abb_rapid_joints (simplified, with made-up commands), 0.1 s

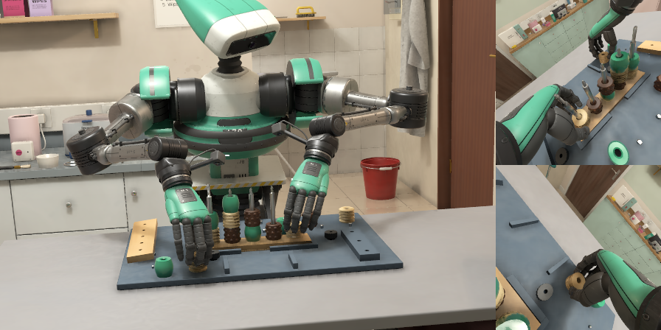R joints 81 32 -66 77 56 -64 23, 676 -118 44, 0 -1 -100, 94 33 0, 28, tips 15 27 124, 21 69 126, 4 70 125, -12 65 122, -28 68 109. L joints 92 50 -84 105 72 -53 43, 563 86 64, -10 -23 -97, -94 34 1, 43, tips 15 -17 124, 21 -75 126, 4 -75 125, -13 -72 122, -28 -74 110. Torso joints 189. Base. Camera 1998 -119 490, -98 8 -20, 9 99 -5
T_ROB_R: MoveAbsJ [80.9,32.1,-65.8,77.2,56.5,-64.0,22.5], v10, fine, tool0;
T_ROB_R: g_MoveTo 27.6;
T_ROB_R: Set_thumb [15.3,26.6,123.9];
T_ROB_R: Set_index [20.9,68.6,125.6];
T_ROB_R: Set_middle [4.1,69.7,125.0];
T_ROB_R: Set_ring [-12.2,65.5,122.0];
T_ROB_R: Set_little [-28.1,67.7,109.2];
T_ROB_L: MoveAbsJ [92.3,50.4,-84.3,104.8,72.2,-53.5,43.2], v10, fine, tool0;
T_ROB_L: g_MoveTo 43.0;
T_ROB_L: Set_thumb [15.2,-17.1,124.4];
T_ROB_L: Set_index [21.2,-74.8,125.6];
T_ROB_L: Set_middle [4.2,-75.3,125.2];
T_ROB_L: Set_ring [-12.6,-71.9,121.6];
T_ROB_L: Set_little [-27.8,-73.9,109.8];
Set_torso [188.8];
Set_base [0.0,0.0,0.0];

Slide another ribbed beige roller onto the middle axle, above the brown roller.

T_ROB_R: MoveAbsJ [80.9,32.3,-65.8,77.4,56.5,-64.2,22.6], v20, fine, tool0;
T_ROB_R: g_MoveTo 12.9;
T_ROB_R: Set_thumb [15.4,34.5,121.9];
T_ROB_R: Set_index [21.1,63.3,124.1];
T_ROB_R: Set_middle [4.2,67.4,123.8];
T_ROB_R: Set_ring [-12.2,64.2,122.0];
T_ROB_R: Set_little [-28.0,66.5,109.2];
T_ROB_L: MoveAbsJ [94.3,50.4,-82.5,105.0,74.6,-56.3,42.5], v150, fine, tool0;
T_ROB_L: g_MoveTo 46.0;
T_ROB_L: Set_thumb [15.3,-15.7,124.4];
T_ROB_L: Set_index [21.1,-77.5,125.7];
T_ROB_L: Set_middle [4.3,-77.1,125.2];
T_ROB_L: Set_ring [-12.6,-77.7,121.5];
T_ROB_L: Set_little [-27.8,-80.1,109.6];
